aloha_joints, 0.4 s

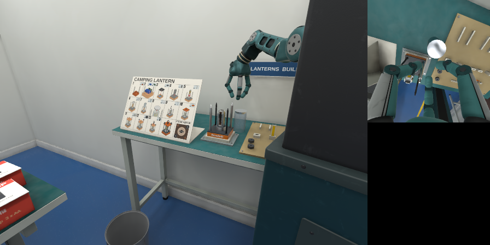R joints -52 34 70 27 -73 137, 370 452 181, 0 0 -100, 7 -100 0, 34, tips 0 -25 152, 22 13 152, -22 13 152. Torso joints 824. Base. Camera -408 41 370, 66 66 -35, 70 -72 -2
[-0.912, 0.587, 1.214, 0.464, -1.268, 2.397, 0.23, 0.000, -0.025, 0.152, 0.022, 0.013, 0.152, -0.022, 0.013, 0.152, 0.824, 0.000, 0.000, 0.000]

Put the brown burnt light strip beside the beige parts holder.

[-1.017, 0.542, 1.329, 0.523, -1.402, 2.304, 0.09, 0.000, -0.015, 0.151, 0.011, 0.006, 0.150, -0.011, 0.006, 0.150, 0.824, 0.000, 0.000, 0.000]
